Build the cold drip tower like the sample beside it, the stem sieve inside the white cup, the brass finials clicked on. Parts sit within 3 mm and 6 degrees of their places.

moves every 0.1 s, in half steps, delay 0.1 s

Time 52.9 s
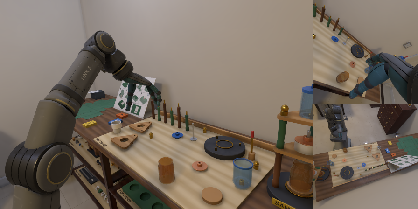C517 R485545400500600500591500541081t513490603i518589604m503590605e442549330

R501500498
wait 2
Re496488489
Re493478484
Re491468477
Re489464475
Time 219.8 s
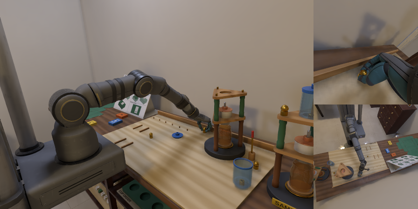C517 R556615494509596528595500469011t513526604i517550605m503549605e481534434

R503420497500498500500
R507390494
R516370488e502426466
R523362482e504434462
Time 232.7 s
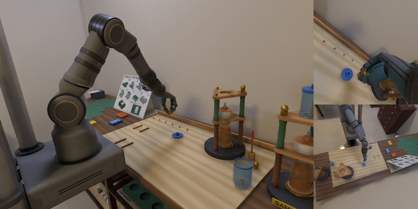C517 R509581483500600500589500546009t513527604i519549605m503549605e463487410

R608406469
R608404469
R609404467
R607404467
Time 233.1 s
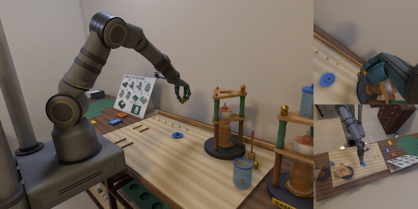C517 R528565478500600500589500546009t513527604i519549605m503549605e466488403

R608408465
R609414461
R609422457500498500500e549548493
R602442453e549550498
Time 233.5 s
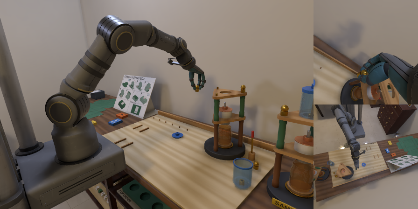C517 R545550473500600500589500546009t513527604i519549605m503549605e472492400

R591462453
R573480460
R551494470
R530498483
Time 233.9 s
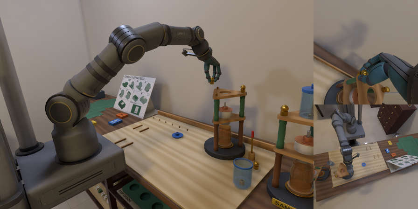C517 R560542467500600500588500547009t513527604i519549605m503549605e479500400

R515500491
hold
hold
R500500500
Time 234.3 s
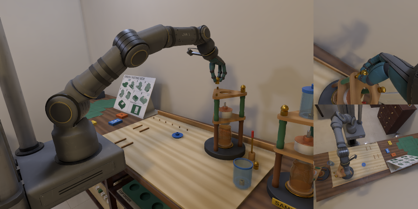C517 R564542465500600500588500547009t513527604i519549605m503549605e481502401

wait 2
R500502500499500497500
R500504500500500496500
R500506500499500493500
R497506501500500491500
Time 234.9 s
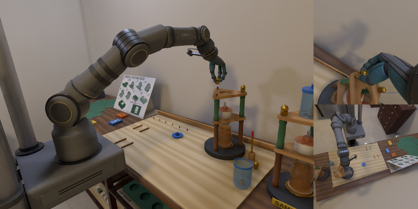C517 R564543465501600500588499547009t513527604i519549605m503549605e481501400

R498508499500500491500
R497510501i498491497m501495498
R500512500500500496500
R500514500
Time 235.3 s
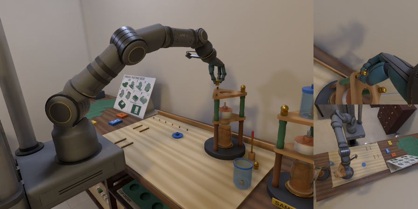C517 R564544465505600500588495547009t513527604i518549605m503549605e479500399

R500514500
R500514500i500493497
R500516500
R500514500
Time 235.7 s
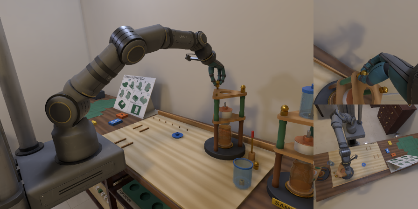C517 R564546465507600500588494547009t513527604i517548605m504549605e479499399

hold
hold
hold
R500504500
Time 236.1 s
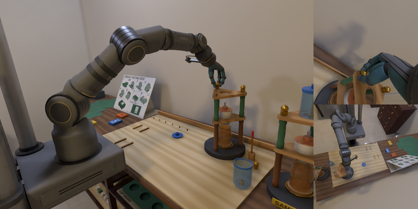C517 R564548465507600500588494547009t513527604i518548605m504549605e479500399

R500510500t503520493i499487495m500493497
R500514500t504530486i499480491m500490495
R500518500t505534482i498477488m500488494
R500522500
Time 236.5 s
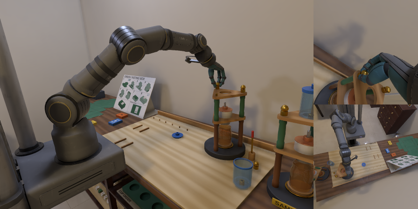C517 R564548465507600500588494547007t513528604i517548605m503549604e479500399

R501526498m501488494
R503530499t504532483m502487494
R503534499m502489494
hold
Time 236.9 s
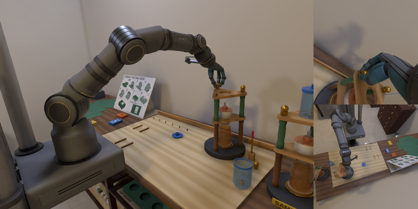C517 R563549465508600501588493547006t514529603i519547605m504549605e479499399

hold
hold
R503516499t502525488i498483492m500490496
R503502499t501509497i499494498m500497499
R503500499t500499500i500501500m500501500
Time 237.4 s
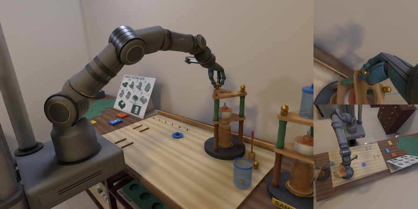C517 R563549465508600501588493547007t513529603i518548605m504550604e479500399

R500496500t500499500i501501500m500501500
R498478499t500499500i500501500m500502500
R498456499t500499500i500502500m500502500
R498432499t500495500i500507500m500506500
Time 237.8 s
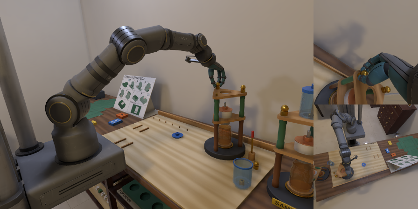C517 R564547465506600500588494547012t513526604i519550605m504552605e479500399

R497420501t500489500i500512500m500512500
R497428501t500486500i500515500m500514500e499498508
R498442499t500490500i499511500m500509500
R500464500
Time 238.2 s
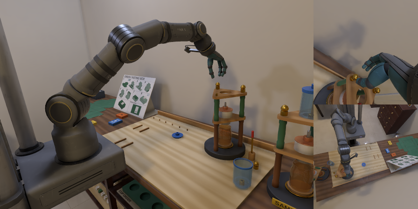C517 R563536465507600500588494547036t513515604i519563605m504565605e478498400

hold
R500494500
hold
hold
B500497500
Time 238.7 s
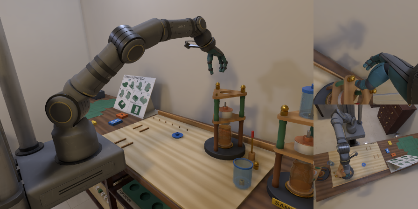C517 R563533465506600500588494547042t513512604i518567605m504567605e478499401

B500487500
B500472500
B500458500
B500447500
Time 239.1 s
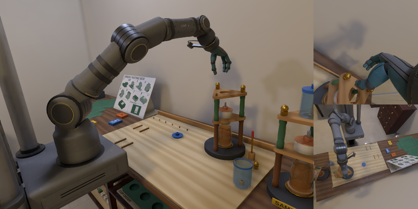C517 R568533460507600500588494547042t513512604i518567605m504567605e482498397

B500441501
B500438501
B500440500
B500445500
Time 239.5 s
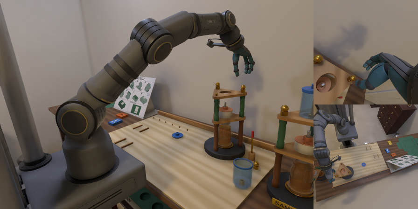C517 R584533441507600500588494547042t513512604i518567605m504567605e497498379

B500454500
B500466500
B500480500
hold
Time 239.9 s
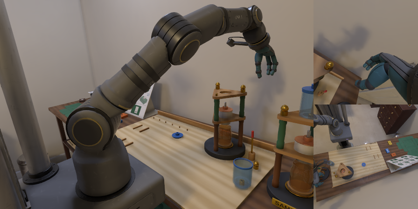C517 R596533427506600500588494547042t513512604i518567605m504567605e510498364

hold
hold
hold
hold
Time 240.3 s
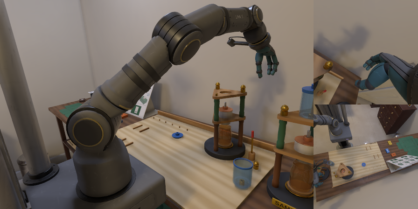C517 R596533427507600500588494547042t513512604i518567605m504567605e511498362

R499520493500504500500
R497544488499508502500
R495580476501516503500
R493608466501522503500
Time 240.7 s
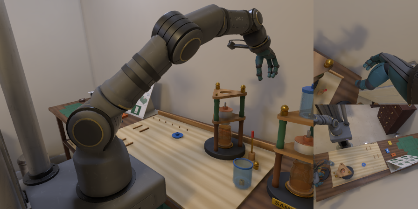C517 R596537426506600499589495545042t513512604i518567605m504567605e511498362

R489628460501528503500
R485638456500530504500
R480640456500532504500e496496500
R476642456502532505500
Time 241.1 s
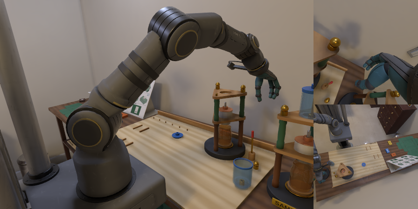C517 R594553421505600499594496534042t513512604i518567605m504567605e509496359

R472642459501532503500
R471642461501532503500
R471642463501532503500
R472638464503530503500e519528535
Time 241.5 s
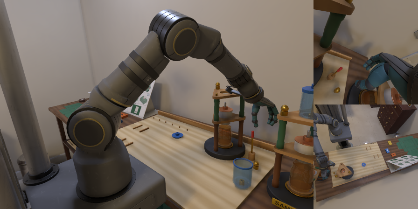C517 R590579413503600499599498515042t513512604i518567605m504567605e509496362

R475626467503528503500
R478610470501526503500
R483584479501520503500
R487560485500514500500
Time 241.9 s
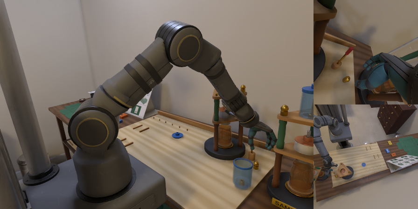C517 R586598408501600500600499500042t513512604i518567605m504567605e512501367

R493536490500508500500
hold
hold
hold
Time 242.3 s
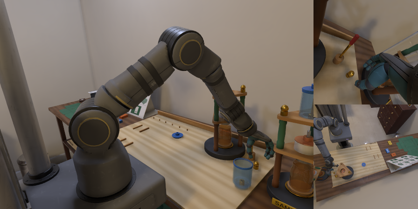C517 R585604407500600500600500495042t513512604i518567605m504567605e514503370

hold
R501510507t499503500i500497500m500498500
R501522512t499505500i500495500m500495500
R502534516t500505500
R502540516t500504500i500495500m500495500
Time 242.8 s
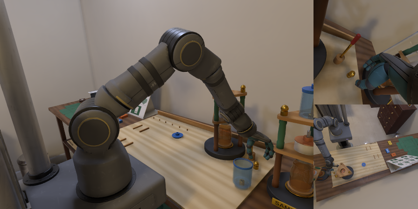C517 R585605407500600500600500495040t513513604i518565605m504566605e514505371

R502540516t500504500i500495500m500495500
R501540513i500495500m500495500
R500534509t500503500i500495500m500495500
R499528506t500503500i500495500m500495500
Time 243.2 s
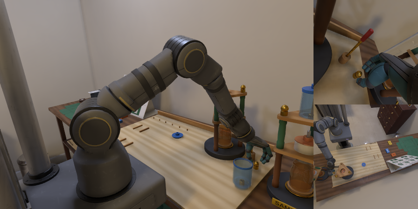C517 R585612410500600500600500495027t513519604i518558605m504558605e516509374

Rt500503500i500495500m500495500
Rt500503500i500495500m500495500
R502502501t500503500i500495500m500495500
Rt500504500i500495500m499495500
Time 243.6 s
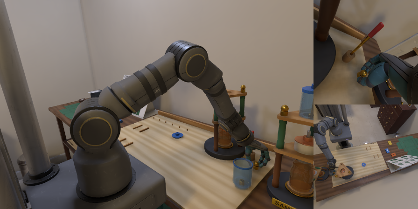C517 R585615411500600500600500495018t513522604i518552605m504553605e517511375

Rt500504500i500495500m499495500
Rt500499500i500494500m500495500
Rt500502499i500498499m500500499
Rt500507498i500497498m500500499
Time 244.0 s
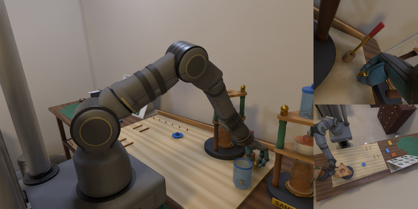C517 R585615411500600500600500495012t513524604i518548606m503548606e517512375

R500496500t501513497i500496498m500499499
R498476499502498501500i499495498
R498450499502494501500t501506499i499496498
R498412499502486501500t500505499i499495498e477444463
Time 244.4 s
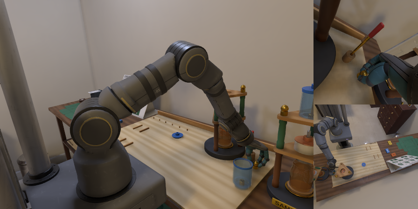C517 R585615411500600500600500495010t513526604i518548605m503549605e517511375

R495380502500480500500e467430452
R491358505500474500500
R483348508500470500500
R475346513499470502500t500507498i500494498m501497498
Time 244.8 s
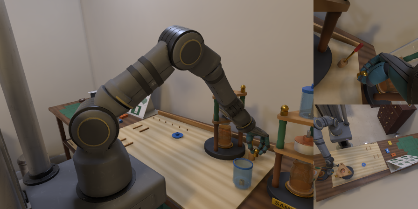C517 R585599411500600501600500504010t513525604i517548605m503548605e513501369

R463348519499470502500t500508498
R450354528499472502500t501509497i500493497m500496498
R441360539500472500500i499494498
R433368551500474500500e436454476
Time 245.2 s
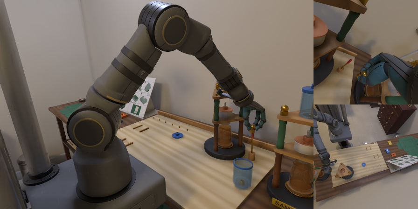C517 R580575414500600500598500520010t513525604i518547605m504548605e503490361

R431372561500474500500
R428380568499474502500
R425388574499476502500
R425412578499478502500
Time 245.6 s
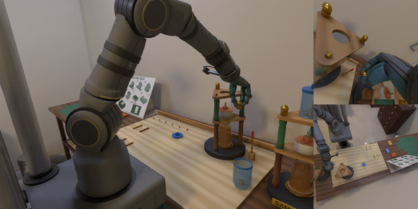C517 R569555422501600500594499533009t513526604i517548605m503548605e493483358

R430436578500480500500
R444464567500484500500
R459480552500488500500
R477492531
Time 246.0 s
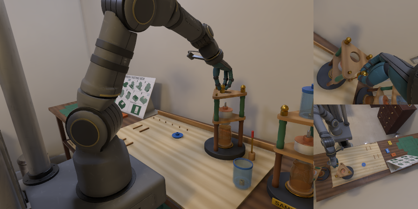C517 R558543434501600500590500544009t513526604i517548605m503548605e488481360

hold
Rt499509498i500493498m501497499
R500500500
hold
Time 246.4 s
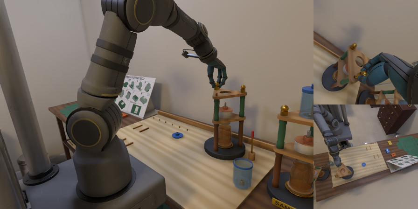C517 R555542438500600500589500546009t513526604i517548605m503548605e488481361

hold
hold
R500502500501500498500
R500504500500500496500
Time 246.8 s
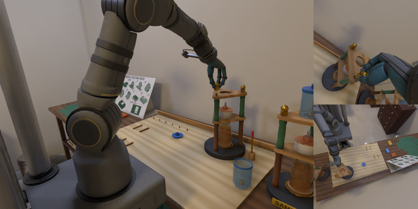C517 R555542438500600500589500546010t512525604i518547605m504548605e488481361

R500506500499500493500
R500506500499500493500
R502506501499500493500t502509497m500496498
R502506501499500493500
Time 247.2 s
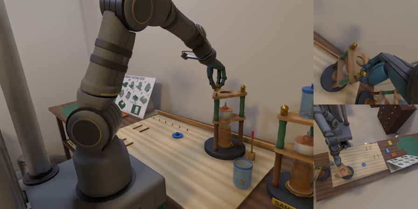C517 R555543438503600500589497546010t512525604i518547605m504548605e487480361

R499508502
R499512502498500495500
R500514500
R503516499
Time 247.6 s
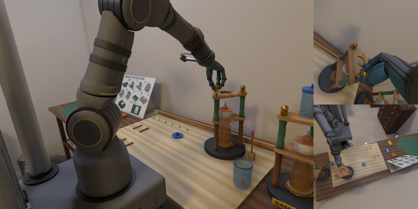C517 R555544438506600499588495546009t513526604i518547605m503548605e486480362

R500516500
R500516500
R500514500
R503510499
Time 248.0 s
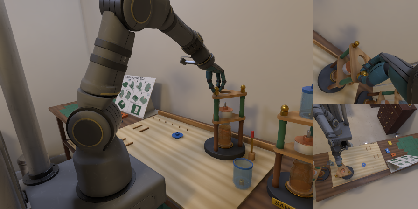C517 R555547438507600499588494546009t513526604i518547605m503548605e486480362

hold
hold
hold
R500508500t501512497i500491496m500496498
